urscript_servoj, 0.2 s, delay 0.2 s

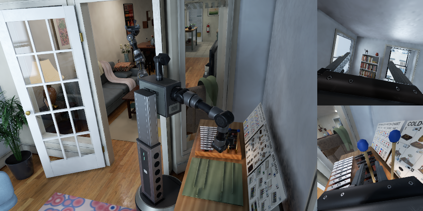R joints 11 84 -100 100 72 15 -111, 356 -520 212, 91 34 -23, 35 -94 0, 29. L joints 125 50 -4 55 -60 80 139, 175 491 1081, -63 -71 33, -75 66 -3, 110. Torso joints 860. Base. Camera -1086 -1409 1241, 57 71 -40, 76 -64 -6
servoj([0.1838, 1.4613, -1.7454, 1.7420, 1.2499, 0.2558, -1.9341]) # right
rq_move(188) # right
servoj([2.1815, 0.8803, -0.0692, 0.9582, -1.0496, 1.4004, 2.4231]) # left
rq_move(0) # left
set_torso([0.860])
set_base([0.000, 0.000, 0.0000])

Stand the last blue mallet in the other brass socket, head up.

servoj([0.1994, 1.4797, -1.7401, 1.7719, 1.2019, 0.2375, -1.9558]) # right
rq_move(255) # right
set_base([0.000, 0.000, -0.0004])
